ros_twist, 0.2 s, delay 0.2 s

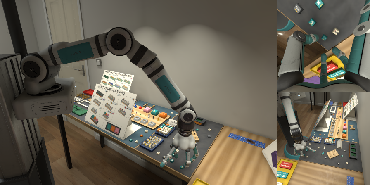R 636 -218 58, 0 1 -100, 44 -90 -1, 52, tips 0 -34 147, 111 -36 131, 20 27 147, -20 27 147, -111 -36 131. Base. Camera 255 -787 644, 26 90 -34, 96 -29 -2

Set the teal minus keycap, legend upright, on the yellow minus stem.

twist: {linear: {x: -0.004, y: 0.006, z: -0.056}, angular: {x: -0.03, y: 0.03, z: -0.04}}
gripper: {position: 0.042}
thumb: {thumb_x: 0.000, thumb_y: 0.012, thumb_z: 0.000}
index: {index_x: 0.000, index_y: 0.000, index_z: 0.000}
middle: {middle_x: -0.008, middle_y: -0.010, middle_z: 0.000}
ring: {ring_x: 0.008, ring_y: -0.010, ring_z: 0.000}
little: {little_x: 0.000, little_y: 0.000, little_z: 0.000}
cmd_vel: {linear: {x: 0.000, y: 0.000}, angular: {z: 0.00}}
